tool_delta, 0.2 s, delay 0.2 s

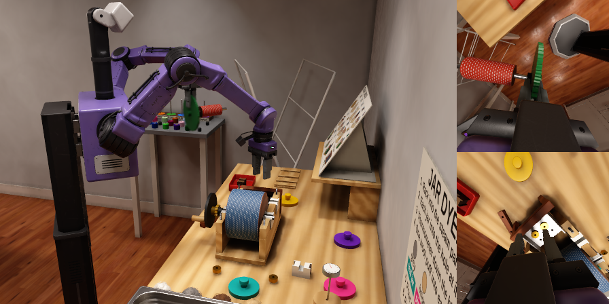R 115 529 1334, 0 100 1, 64 1 -77, 40. L -165 375 1763, 0 100 0, -87 0 -49, 12. Base. Camera 695, 0 32 95, 100 0 0

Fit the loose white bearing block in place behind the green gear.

R451599503499500553500 L500500498501500500488 B500500500
